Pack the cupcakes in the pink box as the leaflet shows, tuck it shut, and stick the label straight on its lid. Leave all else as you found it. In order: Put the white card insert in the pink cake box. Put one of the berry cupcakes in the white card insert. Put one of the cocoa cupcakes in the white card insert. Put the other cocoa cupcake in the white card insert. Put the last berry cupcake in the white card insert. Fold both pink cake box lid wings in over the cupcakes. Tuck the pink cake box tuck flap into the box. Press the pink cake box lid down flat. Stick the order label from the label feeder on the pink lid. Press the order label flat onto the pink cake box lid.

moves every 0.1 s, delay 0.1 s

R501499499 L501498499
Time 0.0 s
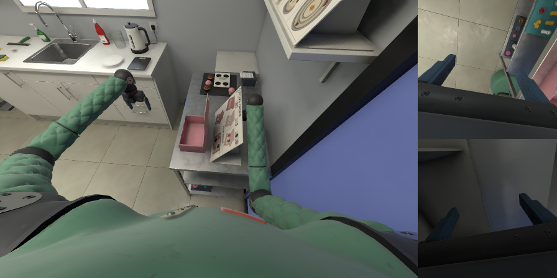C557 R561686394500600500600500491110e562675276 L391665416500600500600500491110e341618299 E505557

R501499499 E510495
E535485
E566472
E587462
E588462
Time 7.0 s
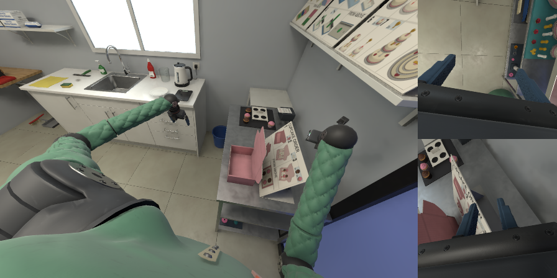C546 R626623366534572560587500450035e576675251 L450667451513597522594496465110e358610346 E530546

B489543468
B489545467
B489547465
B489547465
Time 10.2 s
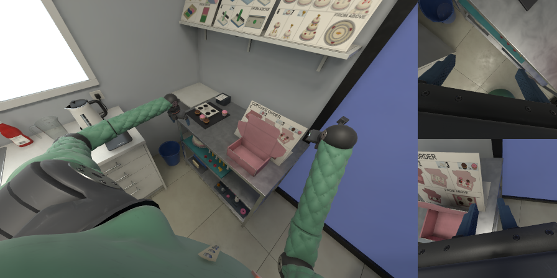C546 R626623366534572560587500450035e576675251 L450667451513597522594495465110e358610346 E530546

B488552461
B488551462
B488549465
B488550463
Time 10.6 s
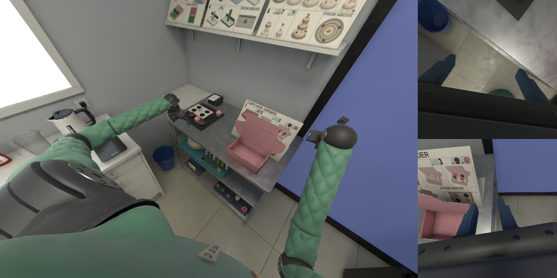C546 R626623366534572560587500450035e577675251 L450667451513597522594495465110e358610346 E530546

B488548464
B488547465
B489547465
B489546466
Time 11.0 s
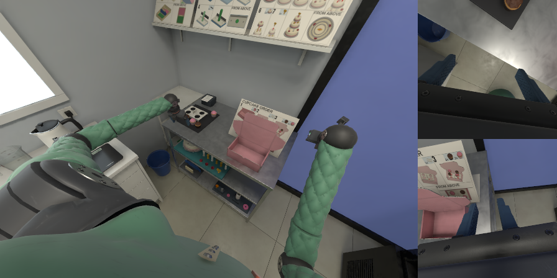C546 R626623366534572560587500450035e577675251 L450667451513597522594495465110e358610346 E530546

B489545467
B489543468
B490543468
B490541469
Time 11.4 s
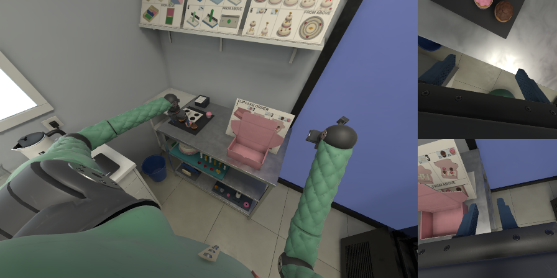C546 R626623366534572560587500450035e577675251 L450667451513597522594495465110e359610346 E530546

B490540470
B490539471
B491538472
B491536473
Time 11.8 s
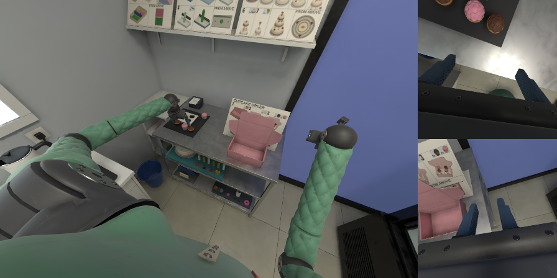C546 R626623366534572560587500450035e577675251 L450667451513597522594495465110e359610346 E530546

B491535474
B491534474
B492532476
B492531477
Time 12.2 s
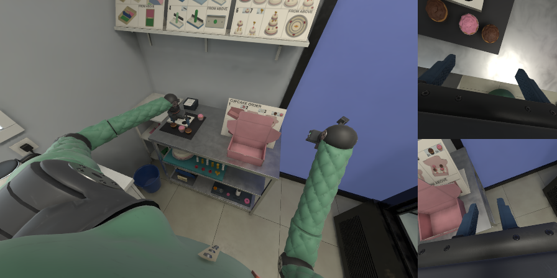C546 R626623366534572560587500450035e577675251 L450667451513597522594495465110e359610345 E530546

B492530477
B493528479
B493527480
B493526481
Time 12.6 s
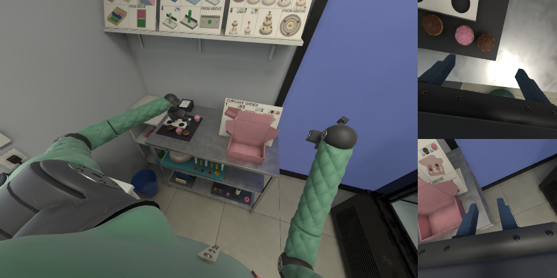C546 R626623366534572560587500450035e578675251 L450667451513597522594495465110e359610345 E530546

B494525482
B495523483
B495521484
B495519485
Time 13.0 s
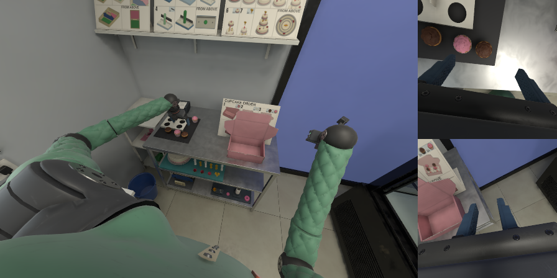C546 R626623366534572560587500450035e578675251 L450667451513597522594495465110e359610345 E530546

B495518487
B495516488
B496515489
B496513490
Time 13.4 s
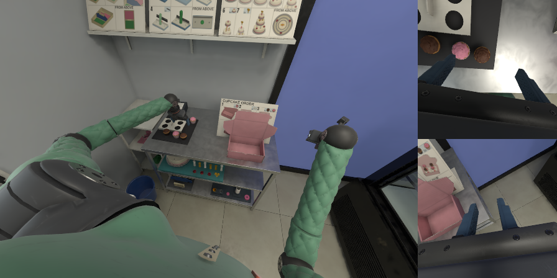C546 R626623365534572560587500450035e578675251 L450667451513597522594495465110e359610345 E530546

B497511492
B498510493
B498509493
B498506495
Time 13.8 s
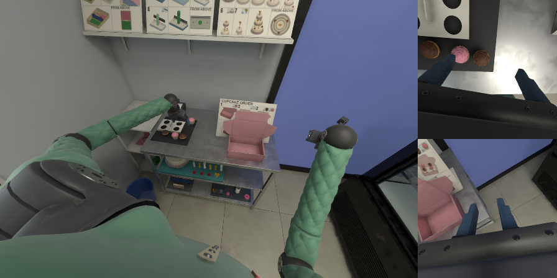C546 R626623366534572560587500450035e578675251 L450667451513597522594495465110e359610344 E530546

B498505496
hold
hold
hold
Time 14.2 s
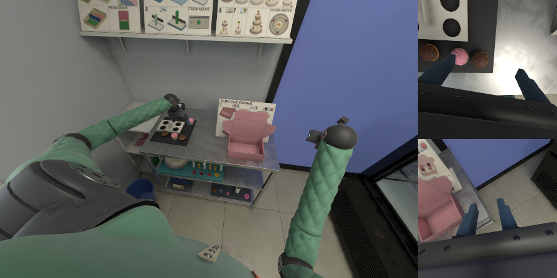C546 R626623365534572560587500450035e579675251 L450667451513597522594495465110e359610344 E530546

hold
R499501508499493499500 L493502506500499500500
R497503517498486499500 L484507514500498501477
R496505522497482499500 L476512522501496501500
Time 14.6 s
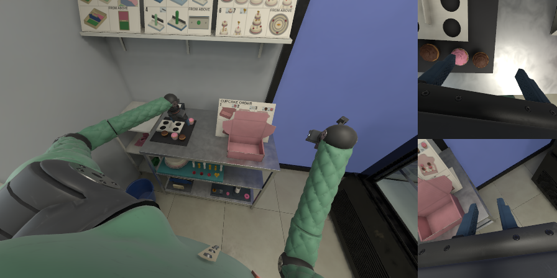C546 R626624368531573561590499456035e581674252 L448668453512597522594496466110e359610344 E530546

R496505522497482499500 L473514527501496501460
R496505522497481498500 L470515529501495501460
R497505523497481498500 L468515530501495501460
R497505522497481499500 L468515530501495501472
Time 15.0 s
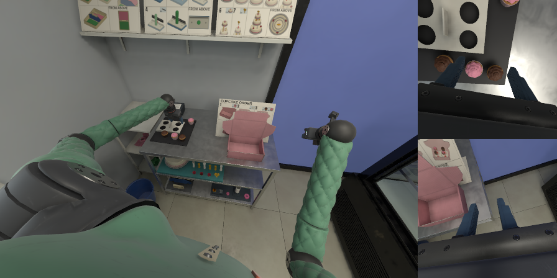C546 R624627378516575564598495481035e590671255 L436675465510597523596497472070e363612346 E530546

R496505521497481499500 L469514530501495502470
R496505521497480498500 L468515531501495502500
R497505522497481498500 L467516531501495502500
R497505522497481499500 L473513525502496501500
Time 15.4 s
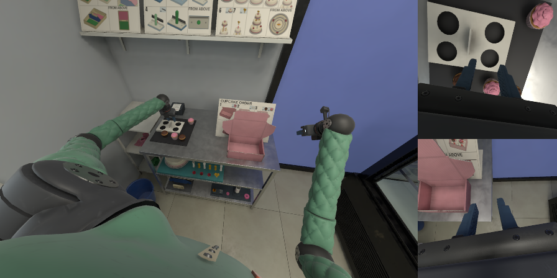C546 R622630388500578562599492509035e598666260 L423682478506597524598499479040e369615350 E530546

R496505521497481499500 L480509519502497501500
R496505520497481499500e513482522 L489503509
R497505520497481499500e512480524
R497504520497481499500e513478525 L499497498
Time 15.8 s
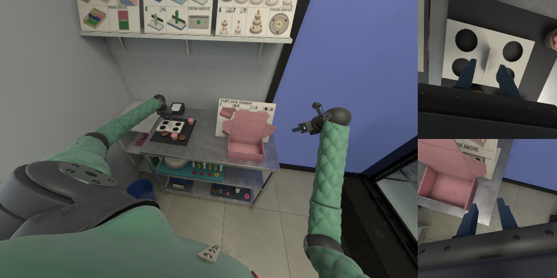C546 R620633398485581556593492537035e604659266 L416686485505597525598500482040e372616351 E530546

R497505520497482498500e513477525
R497505521497481498500e512475526
R497505521497481498500
R498505520497481499500
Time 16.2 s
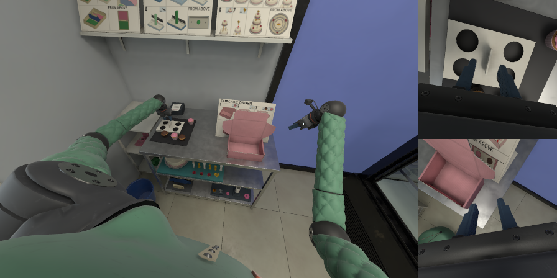C546 R619636407473585546579492561035e610650275 L415686485504597526598500482040e371616351 E530546

R498505519497481499500
R498504519497482498500
R497504520497482498500
R498504519497481498500
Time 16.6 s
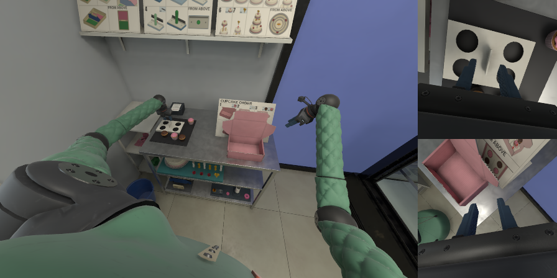C546 R618638415465587535562494579035e613642282 L415686485504597526598500482040e371616351 E530546

R498504519497481498500
R499505519497481498500
R499505519497482499500
R499504519497483498500
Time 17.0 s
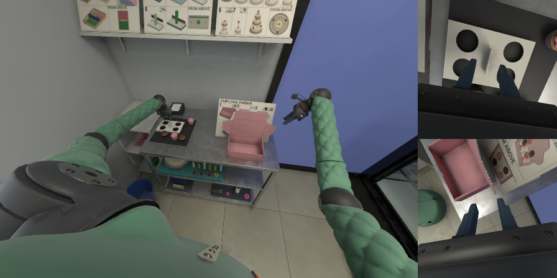C546 R617642425459589517534497594035e615625296 L415686485504597526598500482040e371616351 E530546

R499503517497484498500
R500501509498490499500
hold
R500498497
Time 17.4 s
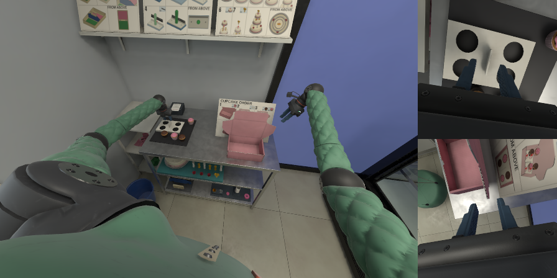C546 R617644431458590506516501599035e614615303 L415686485505597526598500482040e371616350 E530546

hold
hold
hold
hold
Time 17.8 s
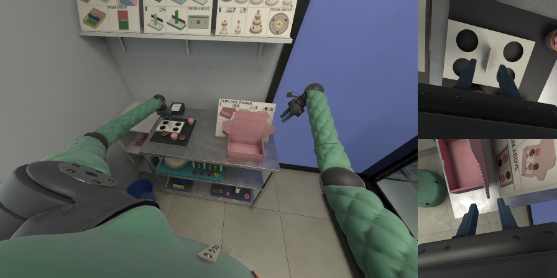C546 R617643431458591506516501599035e614615304 L415686485504597526598500482040e371616351 E530546

hold
L500498499
hold
hold
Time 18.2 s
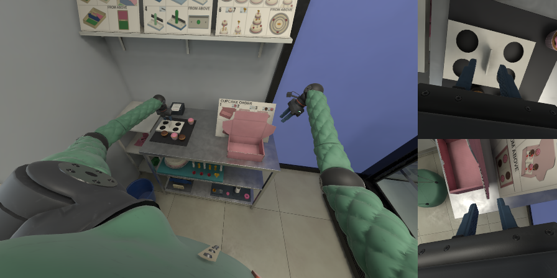C546 R617643431458591506517501599035e614615303 L415686485505597526598500482040e371616350 E530546

hold
L500506499500500500495
L501515500500500500489
L503522500
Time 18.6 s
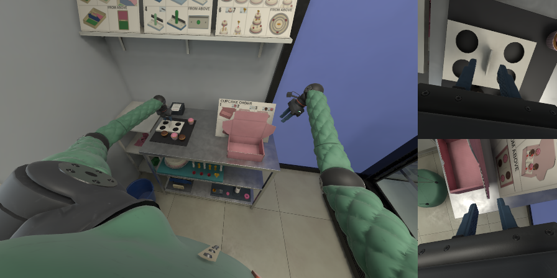C546 R617643431458591506517501599035e614615304 L416690485505597525598500482039e373618351 E530546

L502524500500500500485
L502523499
L502519499
L501509499
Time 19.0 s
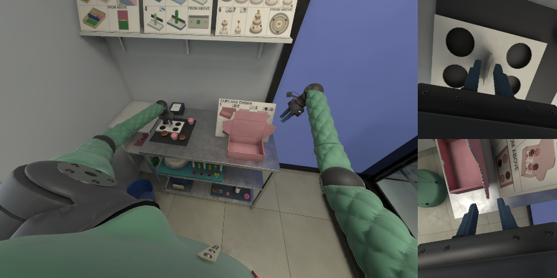C546 R617643431458591506517501599035e614615303 L416700486505597525598500482024e377622351 E530546

L501502498
hold
L499498498500500500476
hold
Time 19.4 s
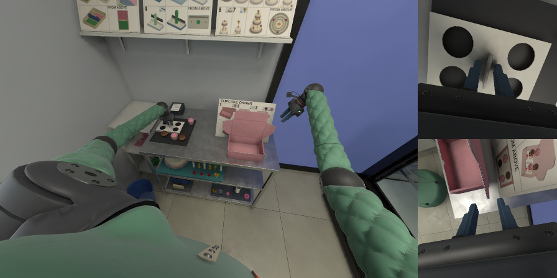C546 R617643431458591506517501599035e614615303 L417701486505597525598500482024e378622351 E530546

hold
hold
hold
hold
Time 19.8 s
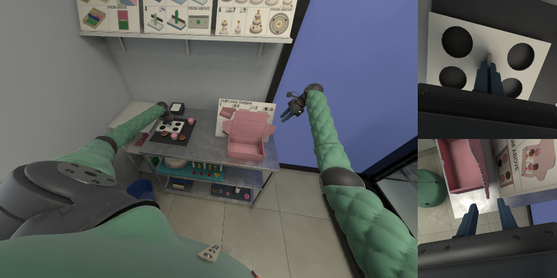C546 R617643431458591506517501599035e614615303 L417701486505597525598500482003e378622351 E530546

L500497498
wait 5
L500497498
hold
L500497498
hold
hold
L500486498501500500500
L501474498
L506463494
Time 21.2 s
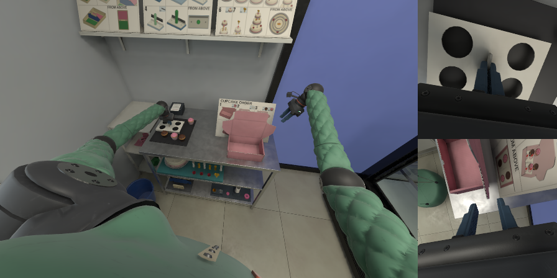C546 R617643431458591506517501599035e614615303 L417696486505596526598500482003e376621351 E530546

L514460489
L524461481e496492503
L532466475500500500500
L537472470
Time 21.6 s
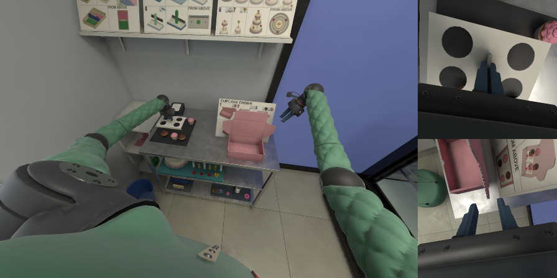C546 R617643431458591506517501599035e614615303 L426681479504596526598500482003e369615349 E530546

L540478468
L541483466
L542487464
L543491463
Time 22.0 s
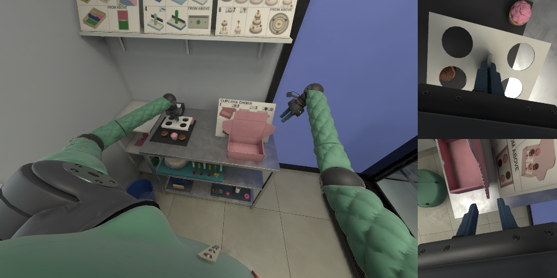C546 R617643431458591506517501599035e613615304 L443674465504596526598500482003e366616347 E530546

L542493464
L543495463
L542495464
L544496464
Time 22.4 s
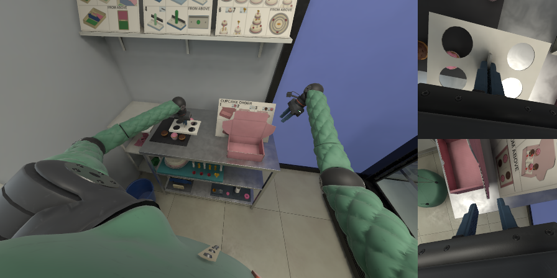C546 R617643431458591506517501599035e613615304 L461672451505596526598500482003e369620345 E530546

L544495466500499500500e521516506
L545493466
L545492467
L546491469
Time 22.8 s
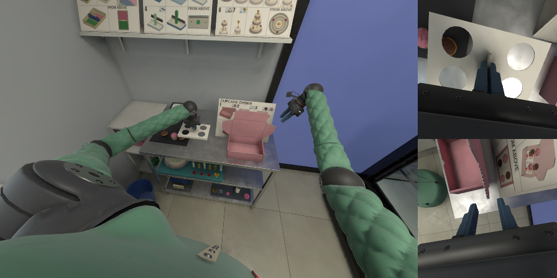C546 R616643431458591506517501599035e613615304 L479671437504596526599500483003e375626347 E530546

L547490471
L548489472
L548489474
L550489475
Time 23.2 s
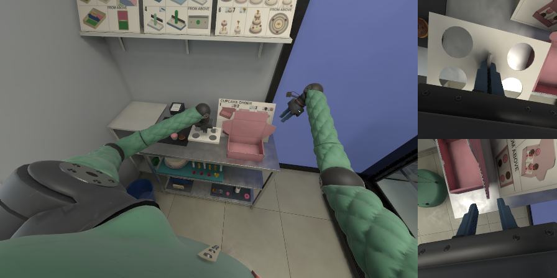C546 R616643431458591506517501599035e613615304 L499667426504596526599500483003e387633350 E530546

L550490478
L552491479
L553492481
L554494485e553511513
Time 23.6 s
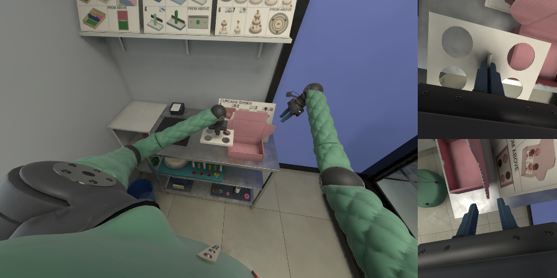C546 R616643431458591506517501599035e613615304 L520664418504596526599500483003e405640354 E530546

L554497487
L554500490
L555503492
L553508496
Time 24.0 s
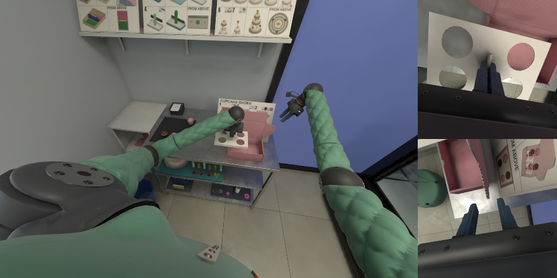C546 R616643431458591506517501599035e612615304 L542664414504597526599500483003e426644357 E530546

L551512500
L543518504
L533521507
L521523509e525500502
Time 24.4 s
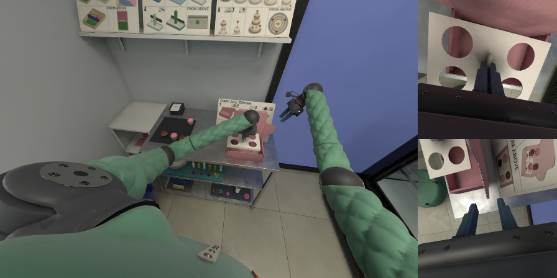C546 R615643431458591506517501599035e612615304 L560672416504597526599501483003e442646357 E530546

L509520510
L502513506
L500504501
hold
